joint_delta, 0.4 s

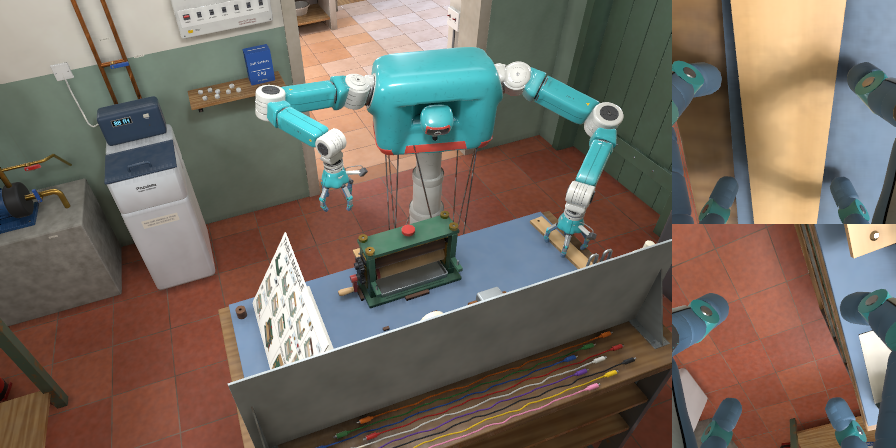R joints 78 85 -74 115 100 -83 95, 404 -361 260, 1 1 -100, 66 -75 0, 86, tips 0 -50 123, 50 0 123, 0 50 123, -50 0 123. L joints 47 64 -66 90 -105 70 12, 448 387 31, 0 0 -100, 91 -42 0, 95, tips 0 55 123, 54 0 123, 0 -54 123, -55 0 123. Torso joints 567. Base. Camera 1645 -314 1292, -74 -4 -67, 3 100 -8

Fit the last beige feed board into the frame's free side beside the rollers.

Rt500500499i499500500m500500501r500500500 L495494498493495493499499t500498500i500500501m500500500r500500500 B500500500
